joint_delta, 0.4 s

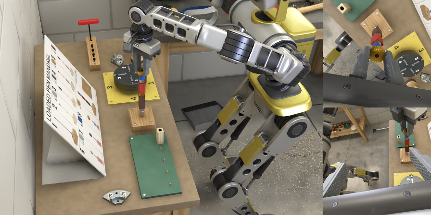R joints 103 44 -58 79 -40 93 -33, 418 -126 391, -14 83 -54, 99 9 -11, 110. L joints 125 14 -113 67 -54 93 80, 501 80 230, 0 0 -100, 54 -84 0, 25. Torso joints 346. Base. Camera 819 1247 1146, -24 -71 -66, -96 29 3

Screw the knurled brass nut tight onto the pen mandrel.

R498501500501500499499500 L461513569499442533030475 T501 B500500500
